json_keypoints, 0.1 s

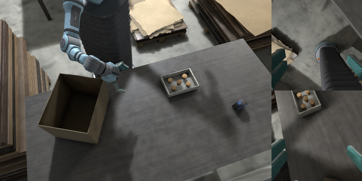R 463 -463 215, 45 37 -81, 42 -89 -17, 120. L 553 211 354, 0 0 -100, 0 -100 0, 120. Camera 762 -887 1068, -23 41 -88, 89 46 -2
{"right": {"points": [409.2, -507.9, 312.0, 433.8, -400.9, 226.9, 493.2, -525.2, 202.7]}, "left": {"points": [553.3, 210.7, 473.7, 553.2, 141.0, 353.6, 553.2, 281.0, 353.9]}}

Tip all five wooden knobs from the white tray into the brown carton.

{"right": {"points": [460.3, -444.4, 293.7, 481.9, -335.0, 210.8, 555.5, -452.7, 192.9]}, "left": {"points": [553.0, 211.7, 473.5, 552.7, 141.8, 353.4, 552.7, 281.8, 353.5]}}
